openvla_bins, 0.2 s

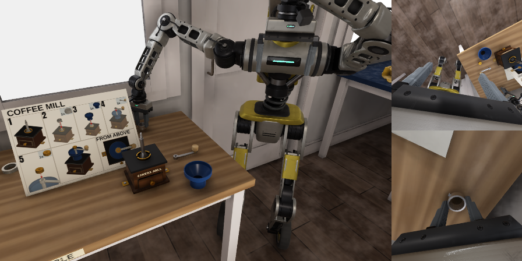R -262 -34 1247, 0 86 50, -90 -22 37, 41. L 226 -161 665, 0 86 50, -97 -12 21, 110. Base. Camera 637, 0 -86 -50

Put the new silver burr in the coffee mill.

136 106 116 128 146 138 70 128 128 128 128 128 128 255 128 128 128
